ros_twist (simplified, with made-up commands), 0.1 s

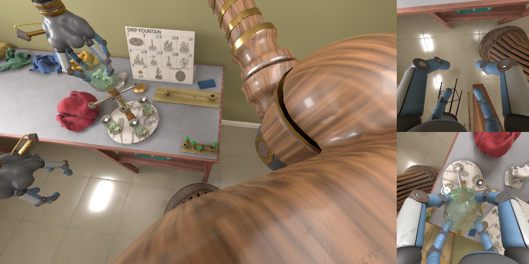R 691 27 1228, 0 0 -100, 58 -82 0, 84, tips 0 -51 178, 52 -1 178, 1 53 178, -52 0 178. L 460 360 1050, 0 0 -100, 0 -100 0, 90, tips 0 55 179, 55 0 179, 0 -55 179, -55 0 179. Base. Camera 90 -33 1608, 39 -26 -88, -55 -83 0

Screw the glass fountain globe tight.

right_twist: {linear: {x: 0.000, y: 0.000, z: 0.000}, angular: {x: -0.01, y: 0.01, z: -1.86}}
right_gripper: {position: 0.069}
right_thumb: {thumb_x: 0.000, thumb_y: 0.000, thumb_z: 0.000}
right_index: {index_x: 0.000, index_y: 0.000, index_z: 0.000}
right_middle: {middle_x: 0.000, middle_y: 0.000, middle_z: 0.000}
right_ring: {ring_x: 0.000, ring_y: 0.000, ring_z: 0.000}
left_twist: {linear: {x: 0.000, y: 0.000, z: 0.000}, angular: {x: 0.00, y: 0.00, z: 0.00}}
left_gripper: {position: 0.090}
left_thumb: {thumb_x: 0.000, thumb_y: 0.000, thumb_z: 0.000}
left_index: {index_x: 0.000, index_y: 0.000, index_z: 0.000}
left_middle: {middle_x: 0.000, middle_y: 0.000, middle_z: 0.000}
left_ring: {ring_x: 0.000, ring_y: 0.000, ring_z: 0.000}
cmd_vel: {linear: {x: 0.000, y: 0.000}, angular: {z: 0.00}}
